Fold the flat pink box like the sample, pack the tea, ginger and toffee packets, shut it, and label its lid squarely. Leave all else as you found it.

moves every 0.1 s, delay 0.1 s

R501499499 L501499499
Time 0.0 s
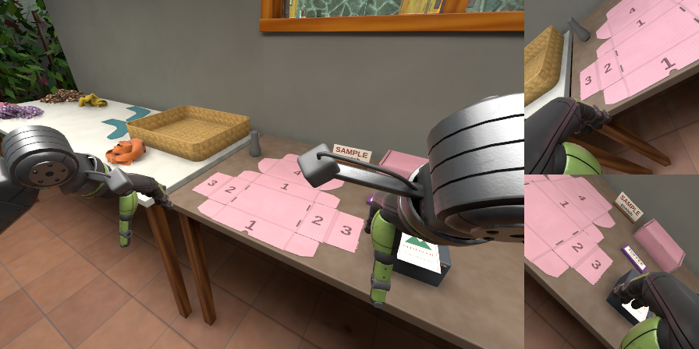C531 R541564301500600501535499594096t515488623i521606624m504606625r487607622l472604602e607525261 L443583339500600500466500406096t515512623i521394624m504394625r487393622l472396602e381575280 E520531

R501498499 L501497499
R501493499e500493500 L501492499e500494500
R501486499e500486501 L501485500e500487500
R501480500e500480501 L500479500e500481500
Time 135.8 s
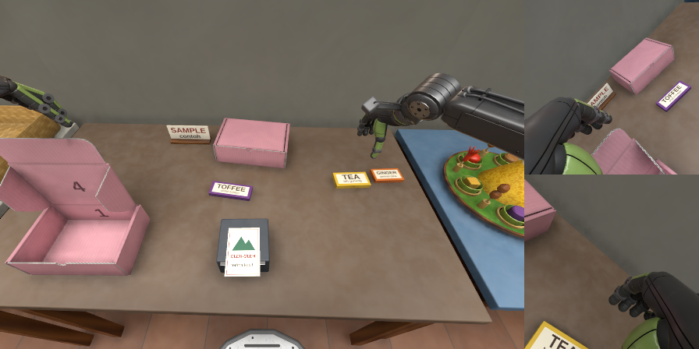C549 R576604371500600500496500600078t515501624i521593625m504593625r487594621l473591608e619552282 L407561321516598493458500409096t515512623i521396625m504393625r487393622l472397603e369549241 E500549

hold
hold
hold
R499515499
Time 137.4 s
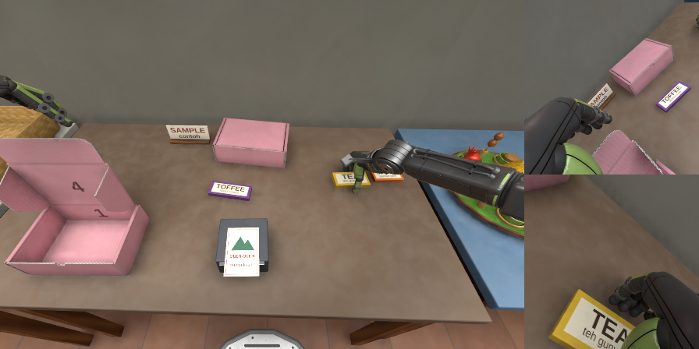C549 R575643371499600500497500600077t515501624i521593625m504593625r487594621l473591608e614568285 L407561321516598493457501409096t515512623i521396625m504393625r487393622l472397603e368549241 E500549

hold
Rm500500501
Rt500505500i500493501m500495501r500495500l499494501
Rl499494501
Rt500505500i500494500m500495500r500495500l499496500
Rt500505500i500497500m500495500r500495500l499502499
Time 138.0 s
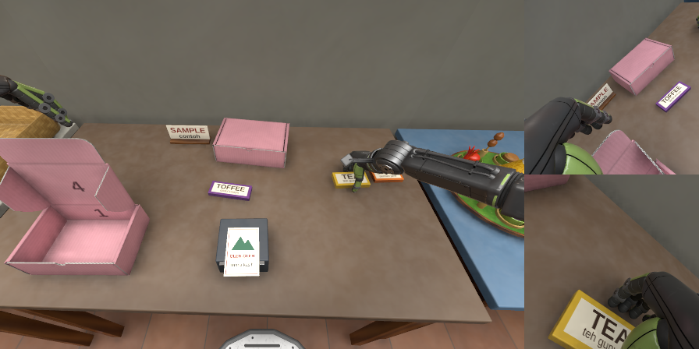C549 R575643372499600501497499600070t515505624i521587626m504591625r487589621l473583611e614568285 L407561321516598493457500409096t515512623i521396625m504393625r487393622l472397603e368549241 E500549

R501502497t500505500i500496500m500495500r500495500l499503498
Rt500505500i500495500m500495500r500495500l499504498
Rt500505500m500495500r500495500l499508498
Rt500505500i500496500m500495500r500495500
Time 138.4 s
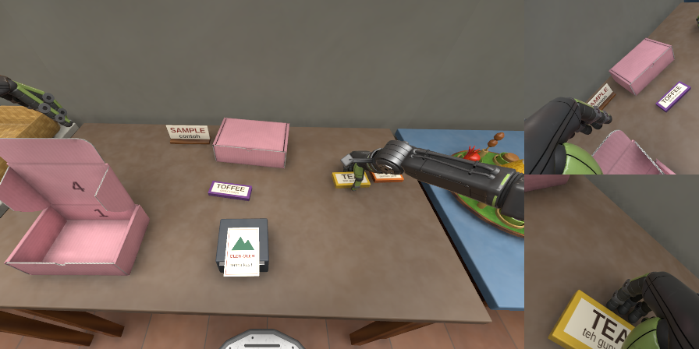C549 R575643372499600501497499600060t515510624i521583626m504587625r487583621l473583611e614568285 L407561321516598493457500409096t515512623i521396625m504393625r487393622l472397603e368549241 E500549

Rt500504500i500495500m500495500r500495500
Rt500499500m500495500r500499500
Rm500495500r500501500
Ri500495500m500495500
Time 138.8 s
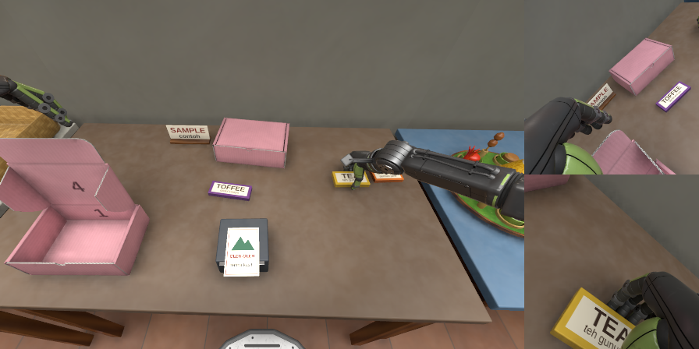C549 R575643372499600501497499600055t516512624i521582626m504582625r487580622l472590609e614568285 L407561321516598493457500409096t515512623i521396625m504393625r487393622l472397603e368549241 E500549

Rm500495500
Ri500495500m500501500
Ri500495500
Ri500495500
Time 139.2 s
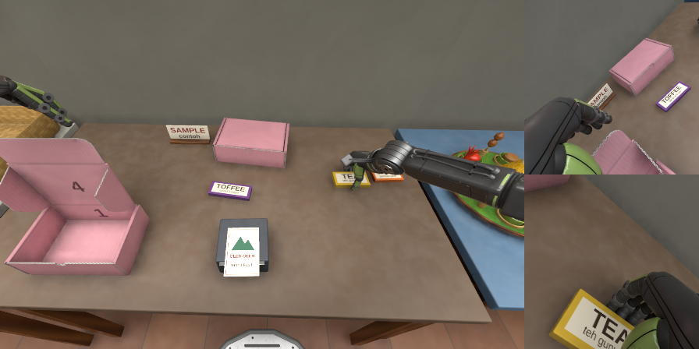C549 R575643372499600501497499600055t515510624i521580626m504580625r487581622l472590609e614568285 L407561321516598493457500409096t515512623i521396625m504393625r487393622l472397603e368549241 E500549

hold
Rt500503500i500499500
Rt500507500i500496499m500498500r500499500
Rt500512499i500494499m500497500
Ri500492499m500497500r500498500
Rt501511499i500492499m500496500
Ri500491499m500495499
hold
Rm500496500
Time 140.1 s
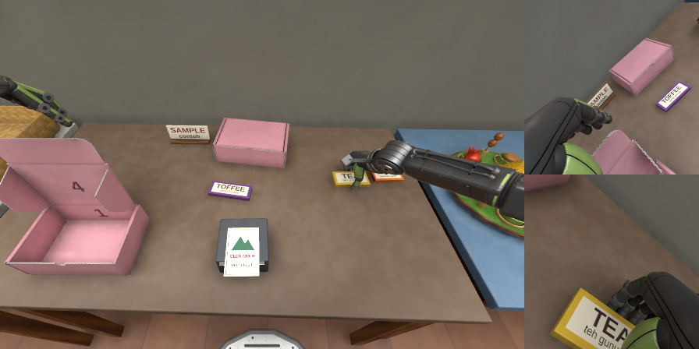C549 R575643372499600501497499600051t515513624i521580625m504580625r487580622l472590609e614568285 L407561321516598493457500410096t515512623i521396625m504393625r487393622l472397603e368549241 E500549

hold
R501499497
R501488497
R500475497
R498460496e507481497
R495452494e507477497
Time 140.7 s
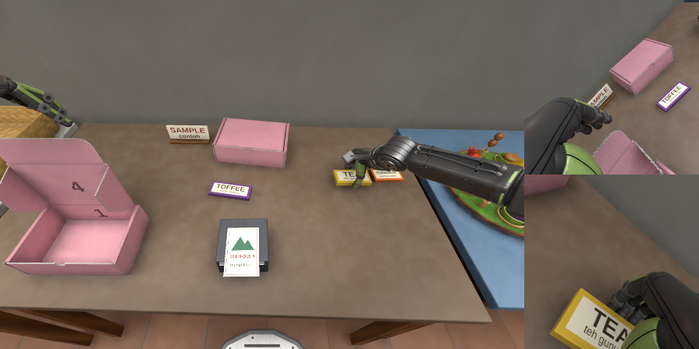C549 R575636370499600500497500600051t516513624i521579625m504580625r487580622l472590609e616563284 L407561321516598493457500409096t515512623i521396625m504393625r487393622l472397603e368549240 E500549

R494449493
R493451492
R490456489
R485464484
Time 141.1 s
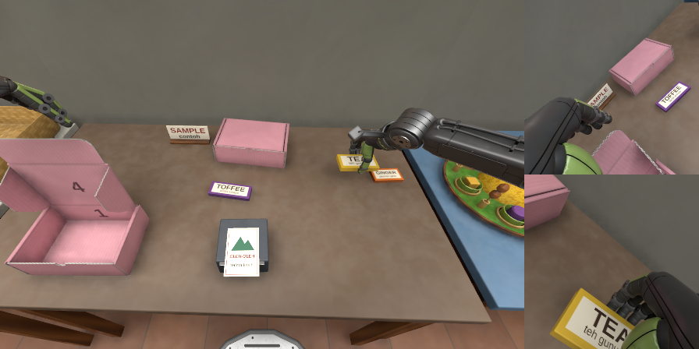C549 R572615368499600500497500600051t516513624i521579625m504579625r487580622l472590609e619555281 L407561321516598493457500409096t515512623i521396625m504393625r487393622l472397603e368549240 E500549

R478476475
R471487468500501500500
R467494464e499494502
R465498462500501500500
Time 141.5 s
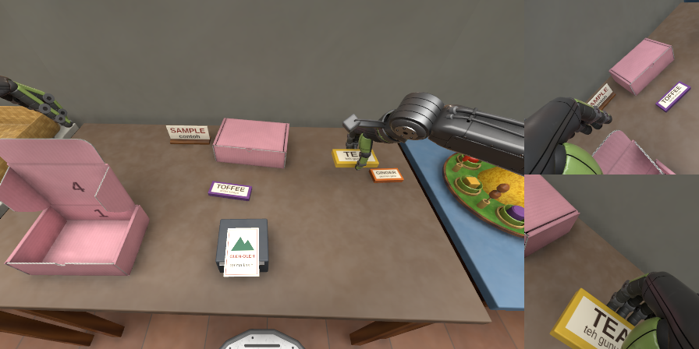C549 R561606356499600501498499600051t516513624i521579625m504579625r487580622l472590609e620553281 L407561321516598493457500409096t515512623i521396625m504393625r487393622l472397603e368549241 E500549

R464499461
R464499461499501500500
R465499462
R468499465499501500500
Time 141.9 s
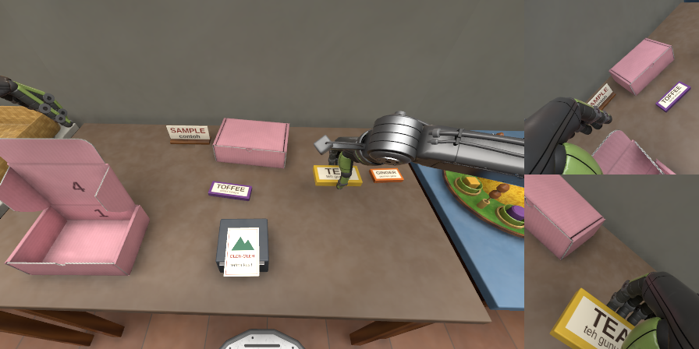C549 R545606340500600500500500600051t516513624i521579625m504579625r487580622l472590609e616553286 L407561321516598493457500409096t515512623i521396625m504393625r487393622l472397603e368549241 E500549

R482499479
R495500493500500500500
R501500499
hold
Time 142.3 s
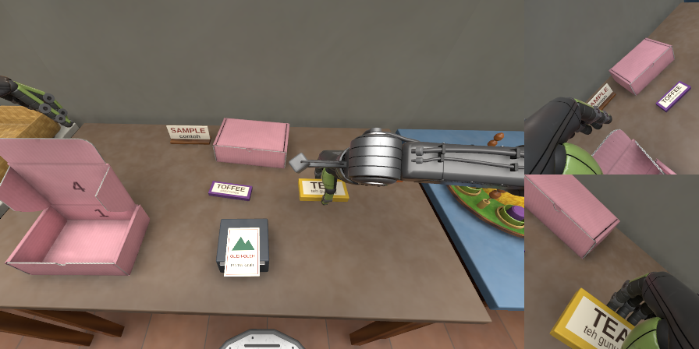C549 R538606332500600500501500600051t516513624i521579625m504579625r487580622l472590609e613554288 L407561321516598493458500409096t515512623i521396625m504393625r487393622l472397603e369549241 E500549

hold
hold
hold
B499504500
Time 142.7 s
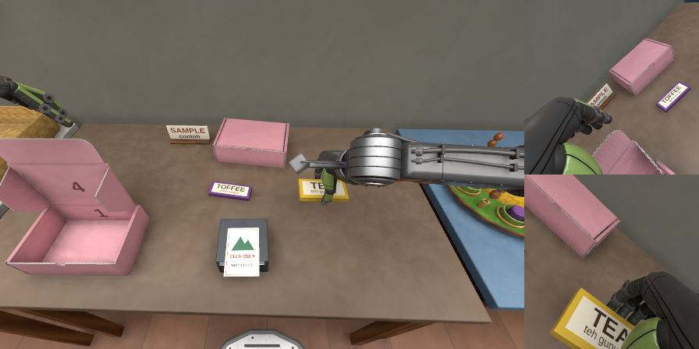C549 R538606333500600500501500600051t516513624i521579625m504579625r487580622l472590609e613554288 L407561321516598493457500410096t515512623i521396625m504393625r487393622l472397603e368549241 E500549

B496510500
B493519500
B489527500
B486535500
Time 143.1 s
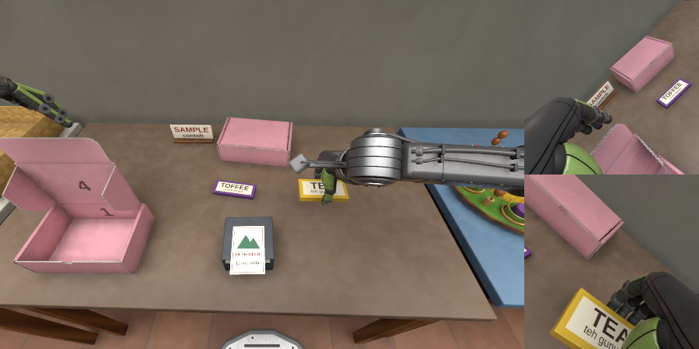C549 R537607332499600500501500600051t516513624i521579625m504579625r487580622l472590609e612553288 L407561321516599493457500409096t515512623i521396625m504393625r487393622l472397603e367549240 E500549

B484541500
B482547500
B480552500
B478556500
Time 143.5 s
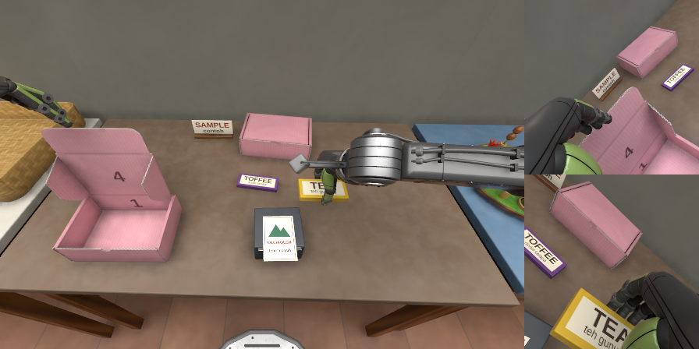C549 R538606332500600500500500600051t516513624i521579625m504579625r487580622l472590609e613554288 L407561321516598493457500409096t515512623i521396625m504393625r487393622l472397603e368549240 E500549

B477559500
B476561500
B476561500
B477560500
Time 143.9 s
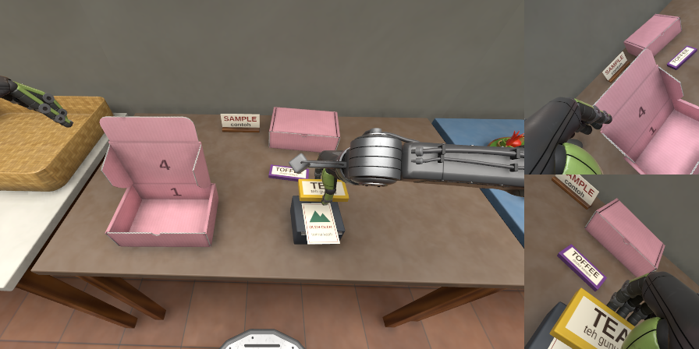C549 R538606332500600500501500600051t516513624i521579625m504579625r487580622l472590609e613554288 L407561321516598493457501409096t515512623i521396625m504393625r487393622l472397603e369549241 E500549

Rt499511499r501498500 B477558500
B478555500
B480551500
B483546500
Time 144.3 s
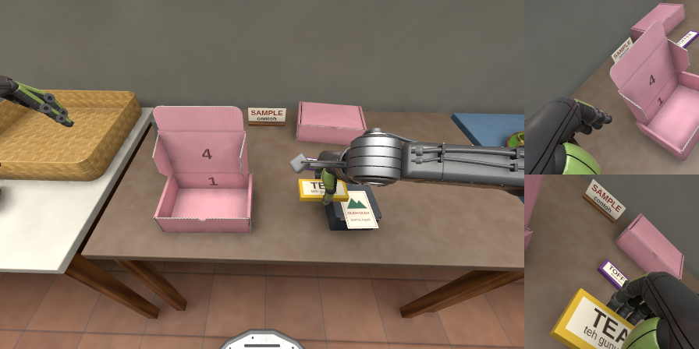C549 R538606333500600500501500600051t515513624i521579625m504579625r488579622l472590609e614554289 L408561321516598493458501409096t515512623i521396625m504393625r487393622l472397603e369549241 E500549

B485540500
B487533500
B490526500
B493518500
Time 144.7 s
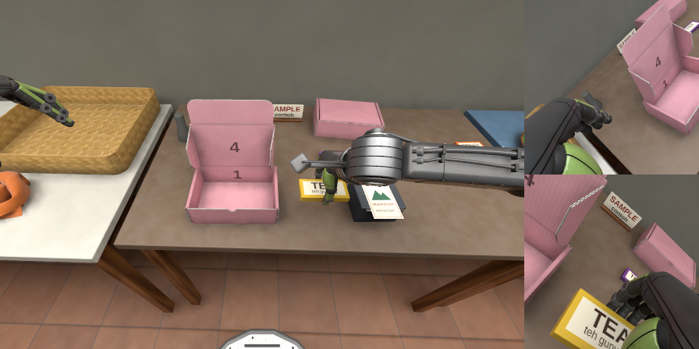C549 R539606333500600500501500600051t515513624i521579625m504579625r488579622l472590609e615554288 L408561321516598493457501409096t515512623i521396625m504393625r487393622l472397603e370549241 E500549

Rt501512499r500499500 B496509500
hold
hold
hold
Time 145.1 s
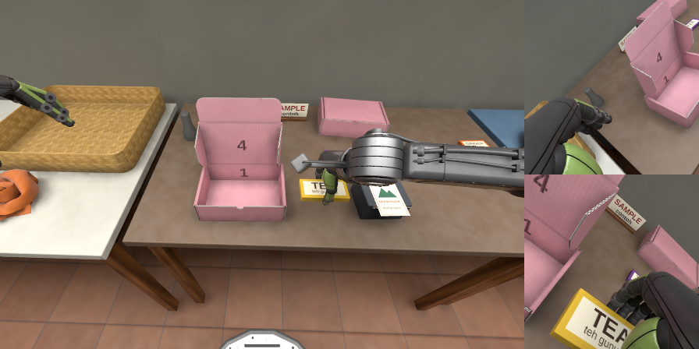C549 R539606333500600500501500600051t515513624i521579625m504579625r488580622l472590609e614554288 L408561321516598493457500410096t515512623i521396625m504393625r487393622l472397603e369549241 E500549

hold
hold
hold
hold
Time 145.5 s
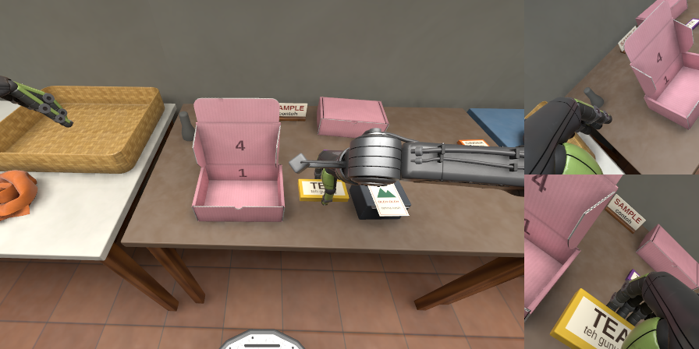C549 R538606333500600500501500600051t515513624i521579625m504579625r488580622l472590609e613554289 L407561321516598493458500409096t515512623i521396625m504393625r487393622l472397603e369549241 E500549

hold
hold
hold
hold
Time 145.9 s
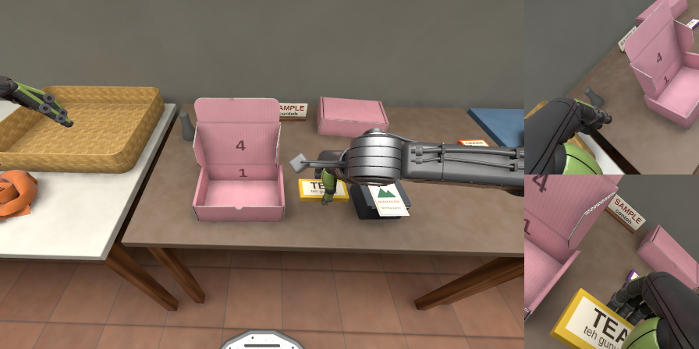C549 R538606333500600500501500600051t515513624i521579625m504579625r488580622l472590609e613554288 L407561321516598493457500410096t515512623i521396625m504393625r487393622l472397603e368549241 E500549

hold
R497500499
R480504500
R463509502
R454511503
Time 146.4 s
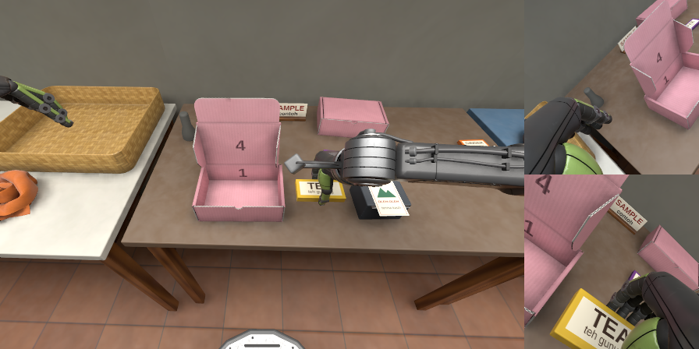C549 R532608333500600500500500600051t515513624i521579625m504579625r488580622l472590609e605556295 L407561321516598493457500409096t515512623i521396625m504393625r487393622l472397603e368549241 E500549

R452511503t502512499i499493500m500496499r499499500e455507529
R452510502e454507525
R454510502e452507521
R456510504
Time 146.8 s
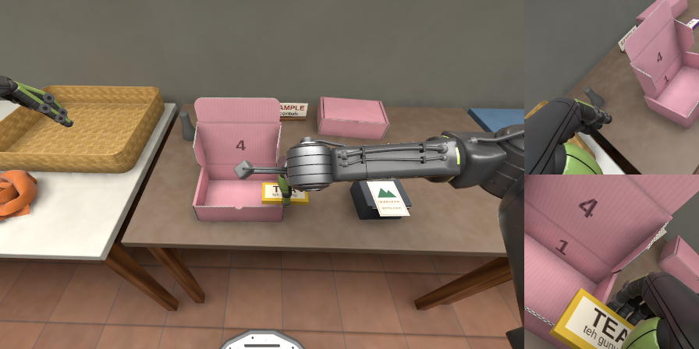C549 R511613335500600500500500600051t516513625i520579626m504579625r487579622l472590609e586559306 L407561321516598493458500409096t515512623i521396625m504393625r487393622l472397603e369549241 E500549

R459510508
R466509517
R473509526t499511499i500492499r500498500 L501499499
R479508531
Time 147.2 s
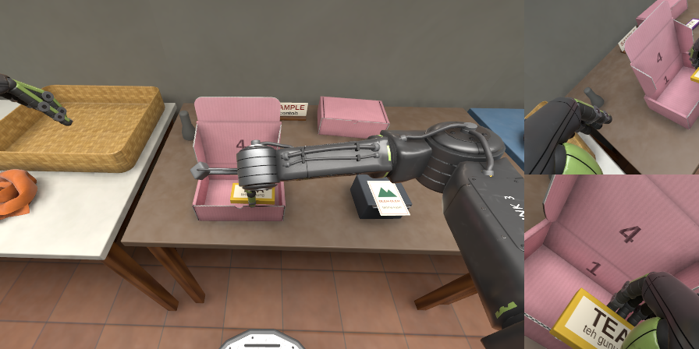C549 R494617341500600500501500600051t516513625i520579626m504579625r487579622l472590609e570562310 L407560321516598493457500409096t515512623i521396625m504393625r487393622l472397603e369549241 E500549

R483507531e477502502
R491504519
R498500506
hold
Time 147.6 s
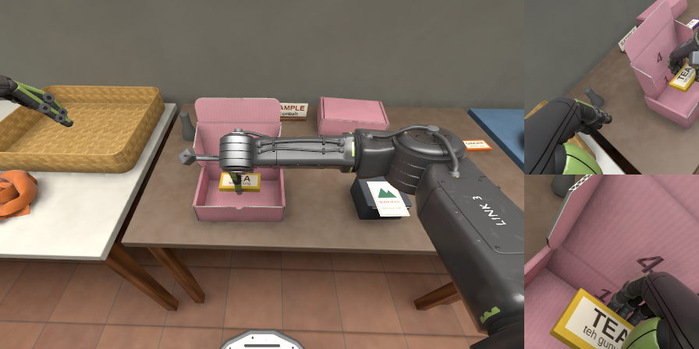C549 R488621351500600500501500600051t516513625i521579626m504579625r487579622l472590609e564564310 L407561321516598493458500409096t515512623i521396625m504393625r487393622l472397603e369549240 E500549

R502498499
hold
hold
R502499499
hold
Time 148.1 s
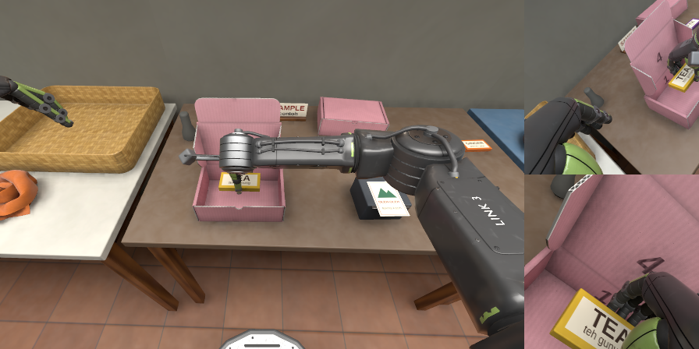C549 R488621351500600500501500600051t516513625i521579626m504579625r487579622l472590609e564563310 L407561321516598493457500409096t515512623i521396625m504393625r487393622l472397603e369549240 E500549

R502499499
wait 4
Rt499512498m501497499
hold
R501503499
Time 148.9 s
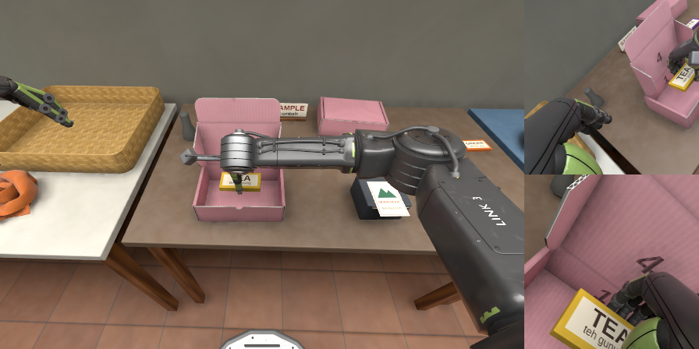C549 R488621351500600500501500600051t515513624i521579626m504579625r487579622l472590609e564564310 L407561321516598493457500409096t515512623i521396625m504393625r487393622l472397603e369549240 E500549

R501519500
R501535501
R500541501e493521496
R500538500e492518496
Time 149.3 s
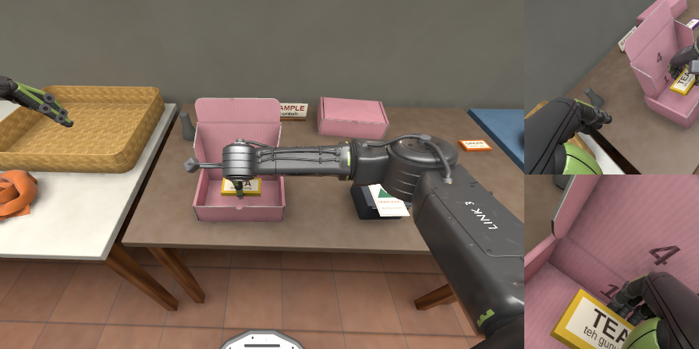C549 R488632352500600500501500600051t515513624i521579626m505579625r487579622l472590609e562570309 L407561321516598493457500409096t515512623i521396625m504393625r487393622l472397603e369549241 E500549

R501527499
R501516499
R501506499
hold
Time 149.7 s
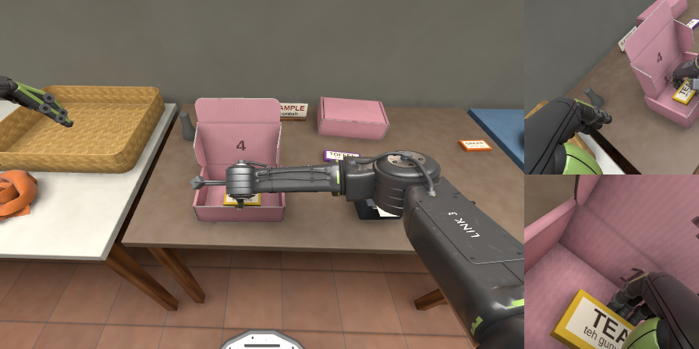C549 R488642352500600500501500600051t515513624i521578626m505579625r487579622l472590609e561575308 L407561321516598493457500409096t515512623i521396625m504393625r487393622l472397603e369549240 E500549

hold
hold
Rt500510500i500495500m500498500r501498499
Rt500504500i500498500m500499500r500499500
Rt500499500i500501500m500501500r500501500l500501500
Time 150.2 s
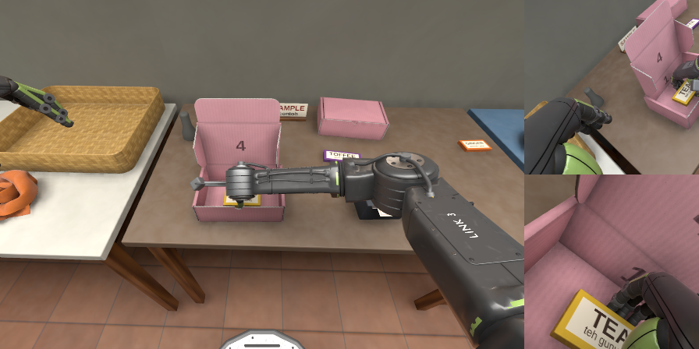C549 R488642352500600501501499600052t515512624i521579626m505579625r487579622l472590609e561575308 L407561321516598493457500409096t515512623i521396625m504393625r487393622l472397603e369549241 E500549

Rt500497500i500503500m500503500r500503500l500503499
Rt500496500i500505500m500505500r500505500l500505498
Rt500490500i500513500m500510500r500512500l500508497
Rt500493500i500514499l500504498
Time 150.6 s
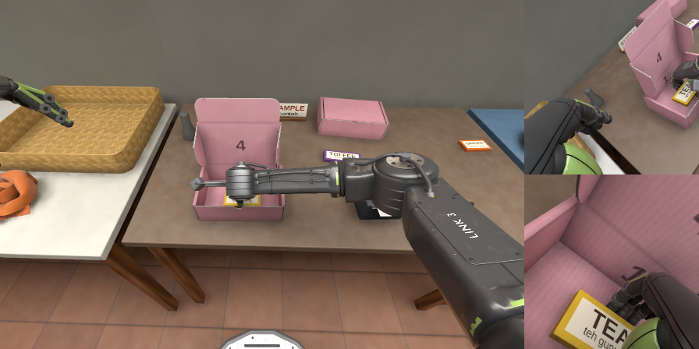C549 R488642352500600501501499600059t515508624i521581626m505583625r487583622l472593608e561575308 L407561321516598493457500409096t515512623i521396625m504393625r487393622l472397603e369549241 E500549

Ri500514499l500499500
R501500500i500506499m499503500l500496502
Ri500499500m499503501l500496502
R501499499i500496501m499503501l500498501
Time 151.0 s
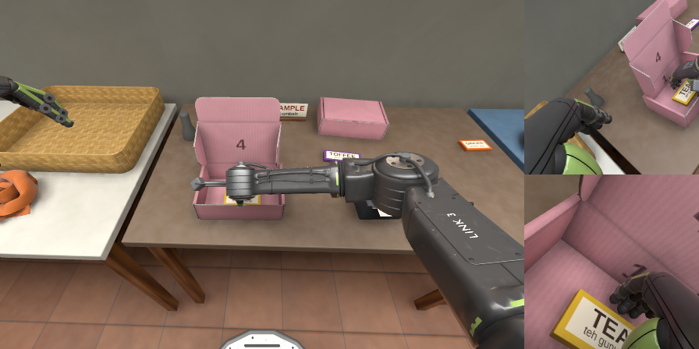C549 R488642352500600501501499600075t515502624i521596625m504589625r487592622l472594607e561575308 L407561321516598493457500409096t515512623i521396625m504393625r487393622l472397603e369549241 E500549

R502491499i500496501m500503501
R502479499t500501500m500503501
R501463498m500501500
R501452496m500499500e504474506
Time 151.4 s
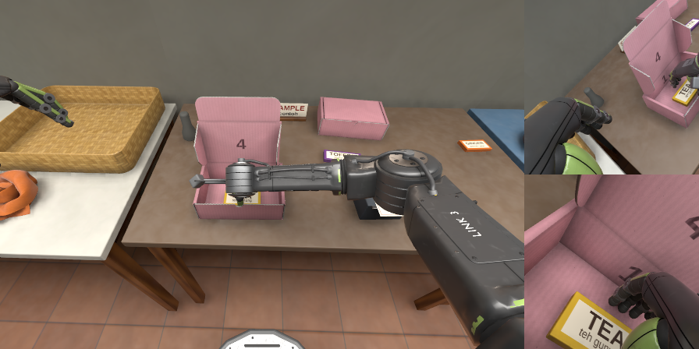C549 R488637352500600500501500600074t515502624i521591626m504592626r487592622l472592608e563571309 L408561321516598493457500409096t515512623i521396625m504393625r487393622l472397603e369549240 E500549

R505454489e509473505
R512463479
R521476469
R528486464
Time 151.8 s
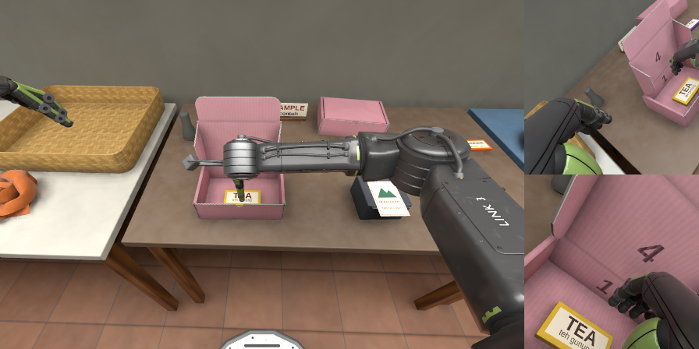C549 R491619345500600501501499600073t515503624i521591626m504591626r487592622l472592608e570562310 L408561321516598493457500409096t515512623i521396625m504393625r487393622l472397603e369549241 E500549

R539493471
R548495483e544494488
R554497492e549492483
R556497497e550493478
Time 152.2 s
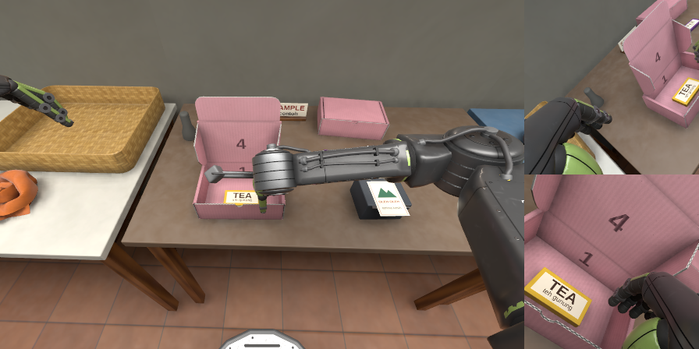C549 R509616335500600501501499600073t515503624i521591626m504591626r487592622l472592608e589560305 L407561321516598493457500410096t515512623i521396625m504393625r487393622l472397603e369549241 E500549

R554497502e550494474
R552495508e545491472
R549493517500499500500
R546492525
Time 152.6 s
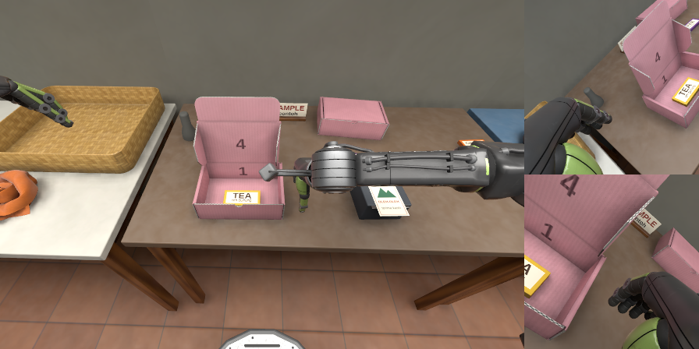C549 R532615338500600500500500600073t515503624i521591626m504591626r487592622l472592608e609557293 L407561321516598493457501410096t515512623i521396625m504393625r487393622l472397603e368549240 E500549

R544491531500499500500
R543490535
R543490535500499500500
R543490534
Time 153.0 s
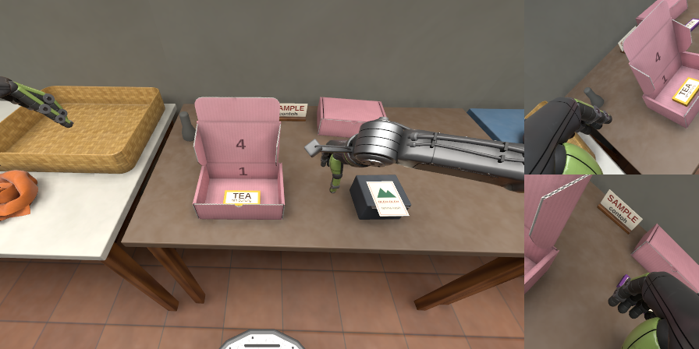C549 R553610354500600500498500600073t515503624i521591626m504591626r487592622l472592608e617555284 L407561321516598493457500409096t515512623i521396625m504393625r487393622l472397603e368549240 E500549

R543490535500499500500e506493494
R543490535501499499500e503492497
R543490534501499499500
R542490533500499500500
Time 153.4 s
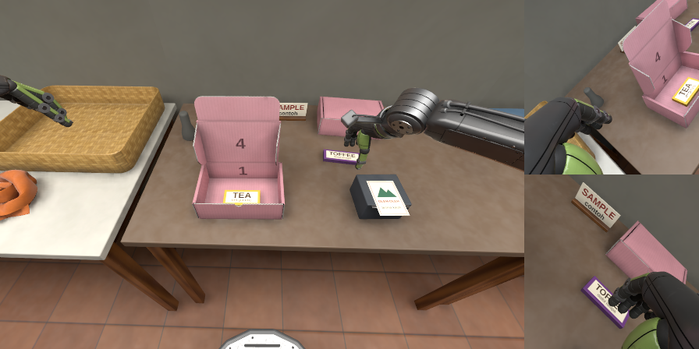C549 R569606367500600500497500600073t515503624i521591626m504591626r487592622l472592608e618552283 L407561321516598493458500409096t515512623i521396625m504393625r487393622l472397603e368549241 E500549

R528494522500499500500
R510497508
R501499500
hold
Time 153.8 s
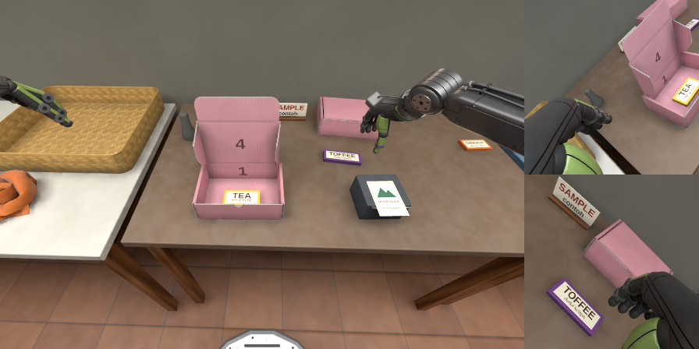C549 R579604375500600499496501600073t515503624i521591626m504591626r487592622l472592608e617552283 L407561321516598493457500409096t515512623i521396625m504393625r487393622l472397603e368549240 E500549

R500499498501500500500
hold
hold
B501498500
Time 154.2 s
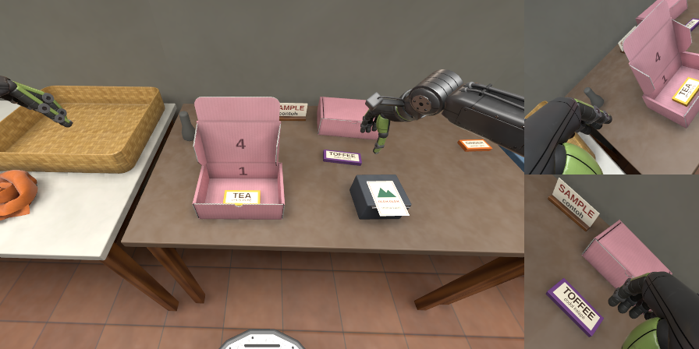C549 R579604375500600500496500600073t515503624i521591626m504591626r487592622l472592608e618552283 L407561321516598493457500409096t515512623i521396625m504393625r487393622l472397603e368549240 E500549

B503492500
B505484500
B507476500
B510469500
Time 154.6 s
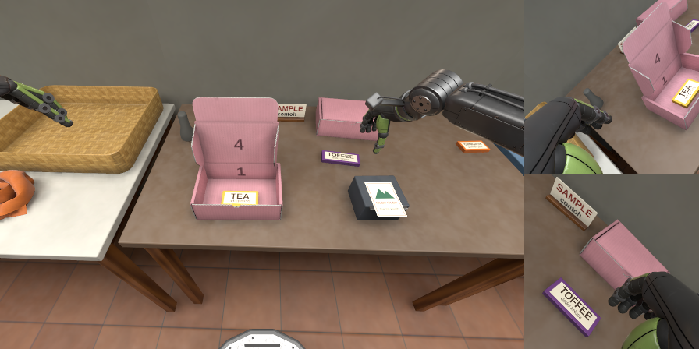C549 R580604375500600500496500600073t515503624i521591626m504591626r487592622l472592608e621552284 L408561321517598493458501409096t515512623i521396625m504393625r487393622l472397603e371549242 E500549

B512462500
B514456501
B516450501
B517445500
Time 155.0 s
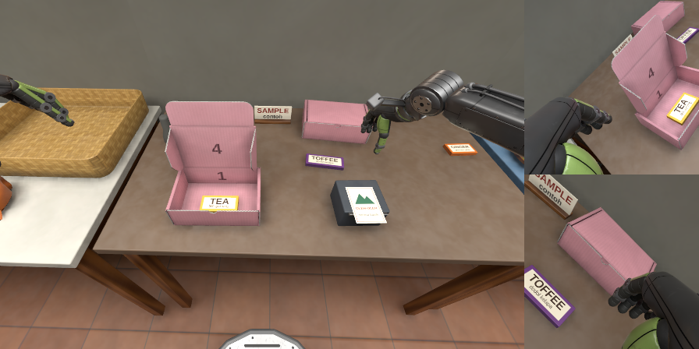C549 R579604375500600500496500600073t515503624i521591626m504591626r487592622l472592608e621552284 L408561321516598493457500410096t515512623i521396625m504393625r487393622l472397603e372549242 E500549

B518441500
B520438500
B521436501
B521433501
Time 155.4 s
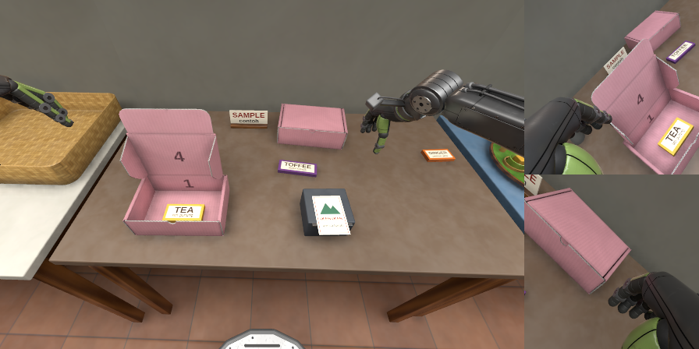C549 R579604375500600500496500600073t515503624i521591626m504591626r487592622l472592608e622552285 L407561321516598493457501410096t515512623i521396625m504393625r487393622l472397603e372549242 E500549

B521433501
B521433500
B521434500
B520437500
